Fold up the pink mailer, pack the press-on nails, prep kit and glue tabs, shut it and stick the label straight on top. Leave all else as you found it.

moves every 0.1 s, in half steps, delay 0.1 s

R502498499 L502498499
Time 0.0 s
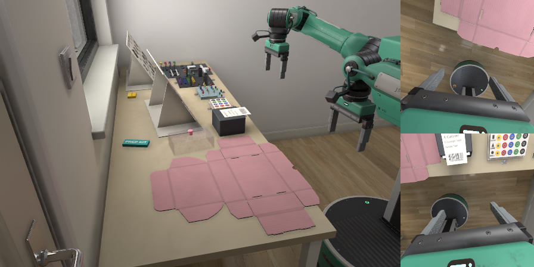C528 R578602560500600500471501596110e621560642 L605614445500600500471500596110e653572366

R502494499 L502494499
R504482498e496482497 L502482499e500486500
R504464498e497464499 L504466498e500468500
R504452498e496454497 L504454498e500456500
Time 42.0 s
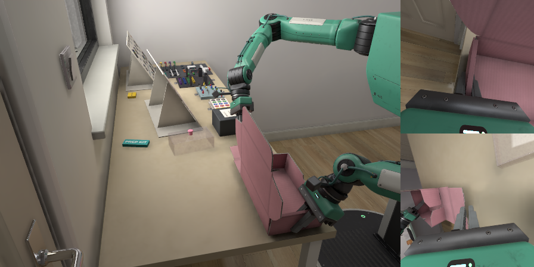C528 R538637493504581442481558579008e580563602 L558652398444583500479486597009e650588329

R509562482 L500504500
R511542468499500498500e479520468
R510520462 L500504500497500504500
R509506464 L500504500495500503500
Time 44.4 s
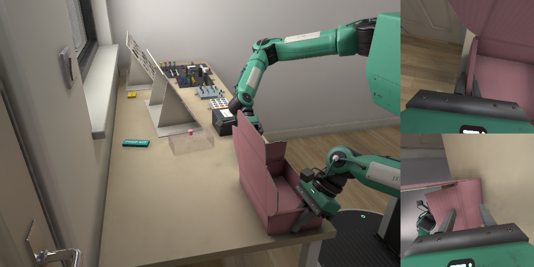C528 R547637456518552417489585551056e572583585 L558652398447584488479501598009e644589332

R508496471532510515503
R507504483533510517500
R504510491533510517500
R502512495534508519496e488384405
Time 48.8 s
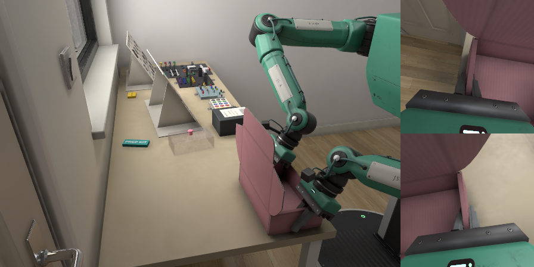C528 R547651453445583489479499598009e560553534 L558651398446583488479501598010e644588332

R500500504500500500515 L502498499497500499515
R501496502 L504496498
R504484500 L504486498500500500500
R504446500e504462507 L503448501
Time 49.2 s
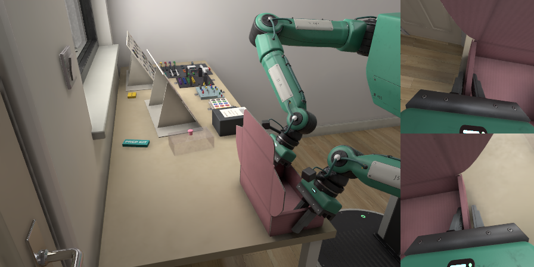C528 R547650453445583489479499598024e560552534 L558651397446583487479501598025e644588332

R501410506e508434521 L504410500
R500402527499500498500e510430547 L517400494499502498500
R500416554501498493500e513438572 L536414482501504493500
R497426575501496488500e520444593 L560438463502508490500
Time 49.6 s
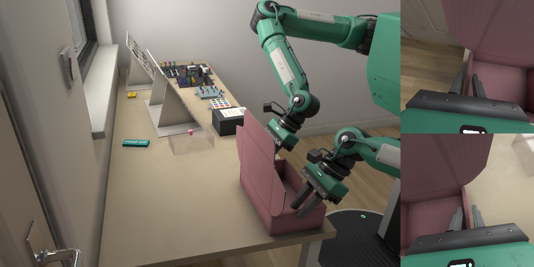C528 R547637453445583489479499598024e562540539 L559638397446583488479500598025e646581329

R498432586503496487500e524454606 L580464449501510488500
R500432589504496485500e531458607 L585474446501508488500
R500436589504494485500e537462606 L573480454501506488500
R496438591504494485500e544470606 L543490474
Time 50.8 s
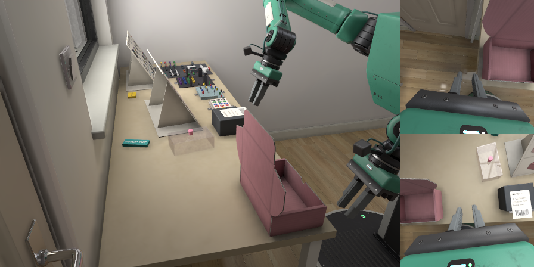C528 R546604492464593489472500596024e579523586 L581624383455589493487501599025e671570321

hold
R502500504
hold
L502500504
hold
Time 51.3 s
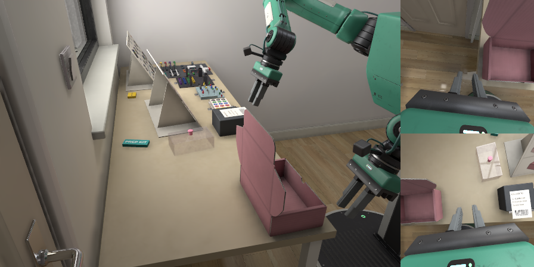C528 R546605493464593489472500596024e579523586 L581624383455589493487501599025e671570321

L501498502
hold
B500499500
B501494500
B503487499
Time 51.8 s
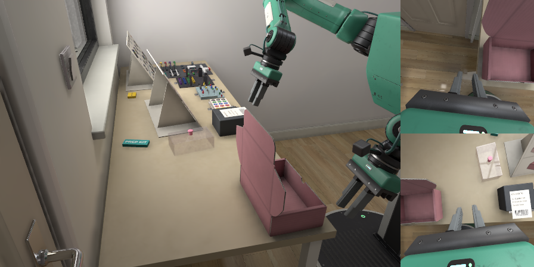C528 R546605493464593489472500596024e579523586 L581624383455589493487501599025e671570321

B504481499
B506474498
B507468498
B508462498
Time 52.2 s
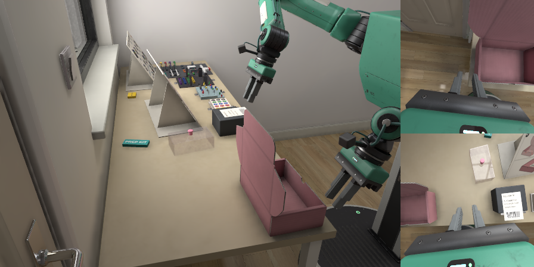C528 R542605502464593489472500596024e576523594 L576624393455589494488501599025e667570328

B509457497
B510452496
B511447496
B512443497
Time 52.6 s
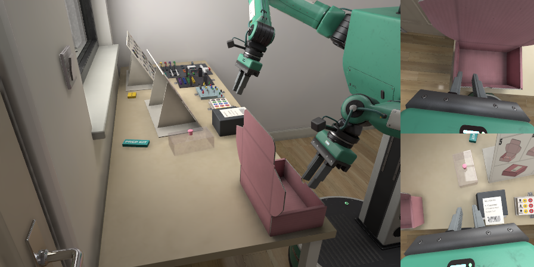C528 R534605522463593490473500596024e569523613 L567624412455589494488501599025e658570346

B513439496
B513437496
B513434495
B514432495
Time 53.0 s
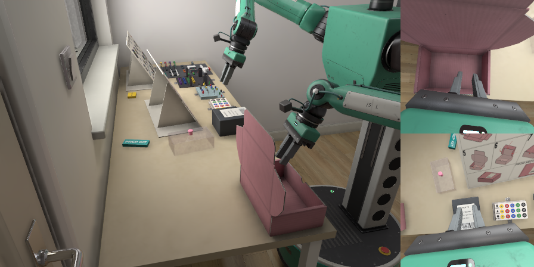C528 R523605550463593490474500597024e560523639 L555624439455589494490501599025e645570371

B515430495
B515430496
B514430496
B514431495
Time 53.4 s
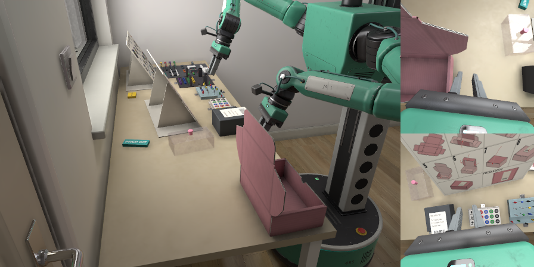C528 R511605581463593490476500597024e549523669 L541624470455589495491501600025e631570400

B514432495
B514434496
B513437496
B513439496
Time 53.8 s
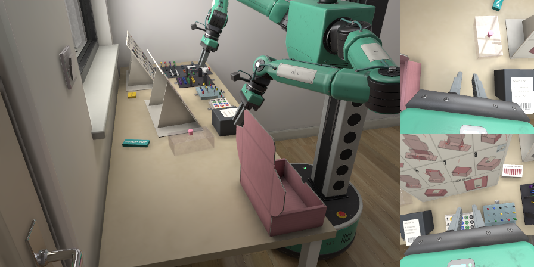C528 R500605612463593491477500597024e539523699 L529624500455589496492501600025e618570429

B512443496
B511447496
B510452496
B509456497
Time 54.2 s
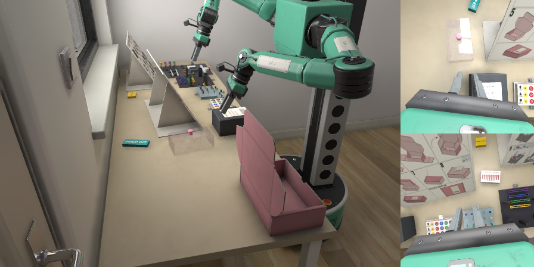C528 R492605637463593491478500598024e532523725 L519624525455589496494501600025e606570454

B508462498
B507468498
B505474498
B504480499
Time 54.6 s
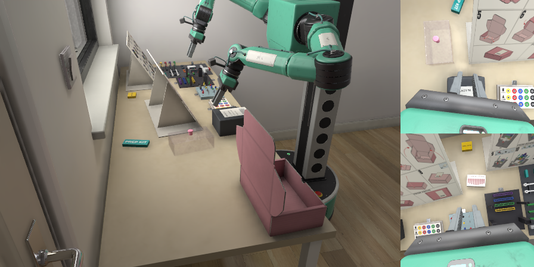C528 R486605653463593491479501598024e526523742 L513624541455589496494501600025e599570471

B503487499
B502494499
hold
hold
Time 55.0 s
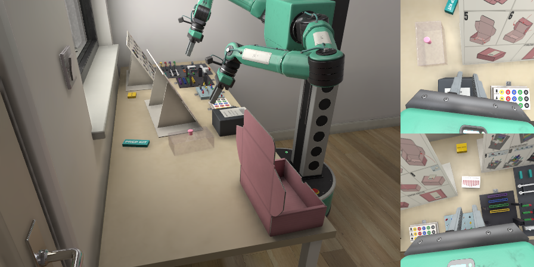C528 R484605659463593492479501598024e525523749 L511624546455589496495501600025e596570477

hold
hold
hold
hold
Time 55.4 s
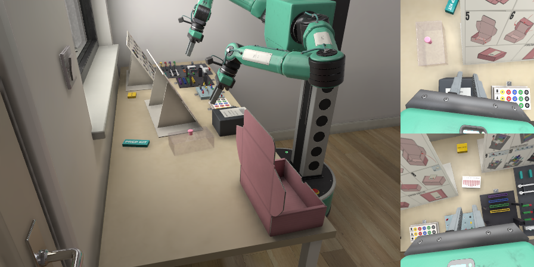C528 R485605658463593492479500598024e525523748 L511624546455589497495501600025e596570477

hold
R465526506501502497500 L477506462500504500500
R428554512502504495506 L451512424500508500504
R411568513501506493500e467542474 L438516408500508500500
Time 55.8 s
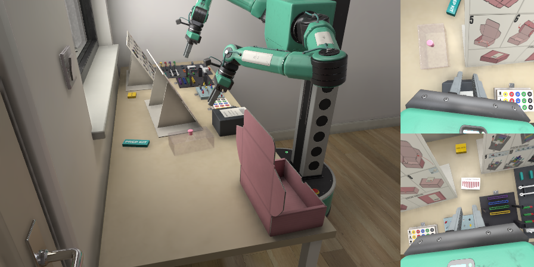C528 R479609659464593493480500598024e523525748 L507625540455589497497501600025e597570477

R411566513502506495515e468540471 L439516410500508500508
R413562514502506495500e466544468 L440512411501508502500
R413558510500506496513e466546463 L437510418501508502508
R408550499501504497500e464544451 L423510436500508500500
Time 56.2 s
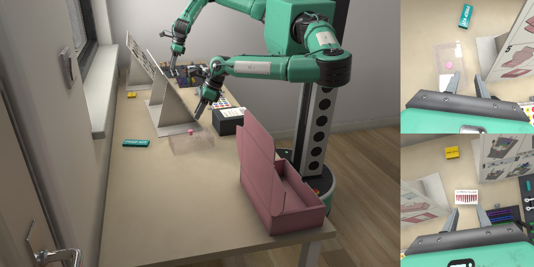C528 R459623661469595495485500599053e516534742 L493629520455589501503500600044e601569476

R404540487501504497512e463544438 L407508457500506500508
R401522471e463540427 L394502481
R400508461500500500503e465540417 L391498501498502501503
R401500453e468546409 L392496511
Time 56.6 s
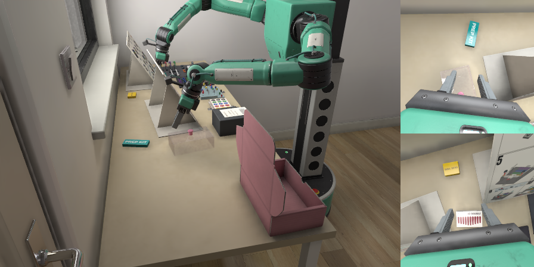C528 R438631656472596496487500599071e508543729 L472631512455589504507499600056e588572479

R408502454e471550402 L393498513
R428518462e480554414 L402514513
R452530475e486550431 L419530513
R477522489 L454528512
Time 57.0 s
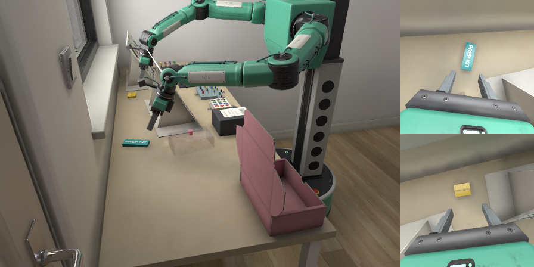C528 R419635647472596496486500599071e503553710 L449634513455589504508500600056e567575489

L486516507
L502504504
hold
hold
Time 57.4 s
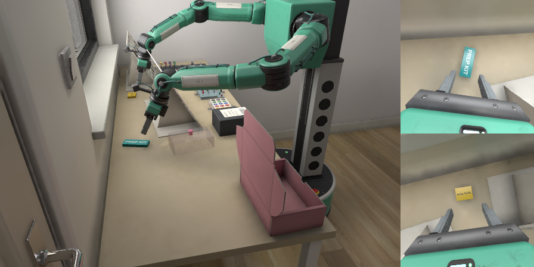C528 R418636646471596496486500599071e502556706 L446637514455589503507500600056e562577493

hold
hold
hold
R503496501
L502496504
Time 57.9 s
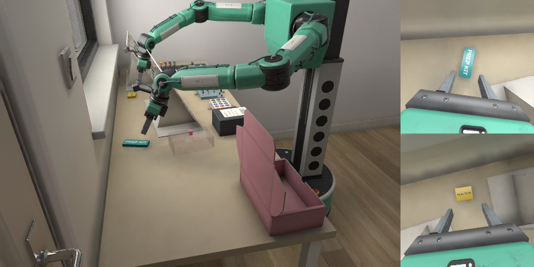C528 R418636646471596496486500599071e502556706 L445637514455589503507500600056e562577493

L502496504
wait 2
R481528494500504500500 L479526502500504500500
R462558486500508500500 L455556504500508500500
R463574485500508500500 L454568507500506500500
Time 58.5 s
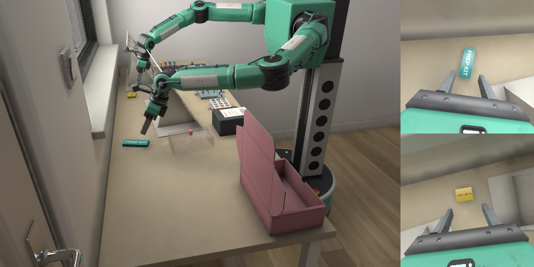C528 R416638645471596496488500599071e502559703 L444639515455589504509500600056e560578495

R475564495 L467558505
R489540501 L484534504
R497516504 L493512504
R502504504
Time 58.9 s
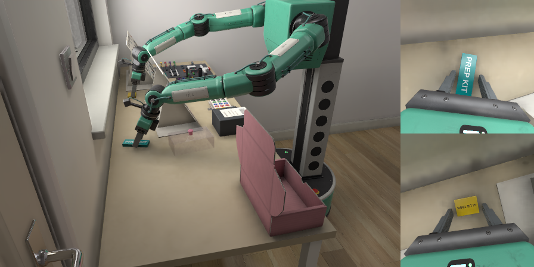C528 R409652643471596497491500600071e502572691 L435652515455589505511500599056e553585502

hold
hold
hold
hold
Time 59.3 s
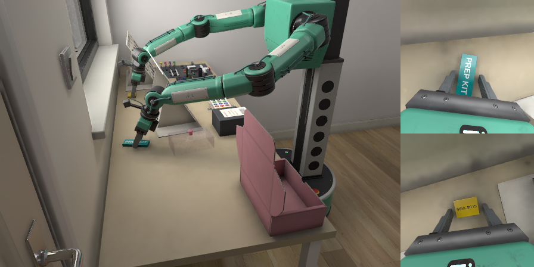C528 R409653643471596497491500600071e502573690 L435653515455589505511500599056e552585503

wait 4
R505498502500500500497 L503498501500500500497
hold
R504498503500500500497
L502496504500500500497
R504496503500500500497
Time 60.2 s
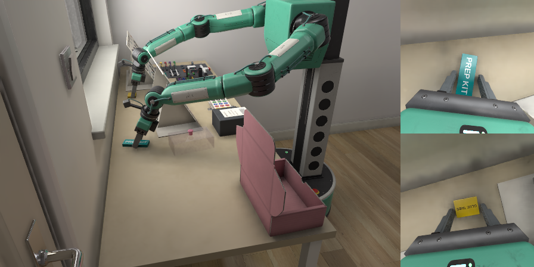C528 R409653643471596497491500600065e503573690 L435653515455589505511500599053e552586503

L502496504500500500497
R505496502500500500497
R505498502 L503496501498500501497
R504498503498500501497
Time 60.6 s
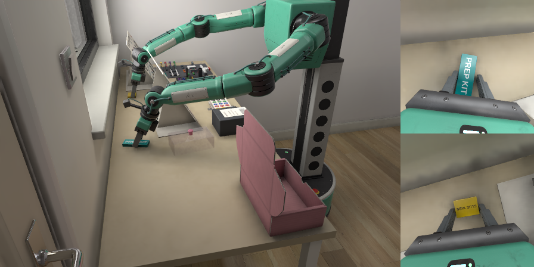C528 R409653643471596498491500600059e502573690 L435653515455589505511500599047e552586503

L501496502500500500497
R504498503500500500497
L504498503500500500497
hold
